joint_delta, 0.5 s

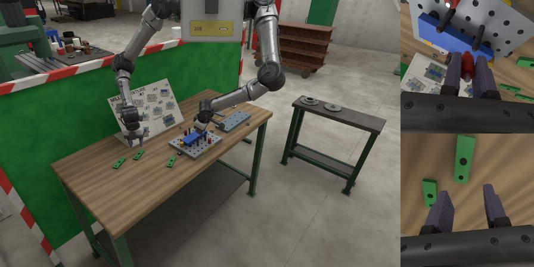R joints 2 43 -34 88 40 -67 17, 345 -376 978, 0 0 -100, -12 99 0, 44. L joints 54 9 -118 88 74 -49 -29, 259 -43 1020, -34 -19 -92, 88 -42 -23, 19. Torso joints 727. Base. Camera 1331 36 1739, -82 -6 -57, -7 100 -1

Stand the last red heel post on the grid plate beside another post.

R598435551212553572473500 L503436417498250416603481 T502 B500500500
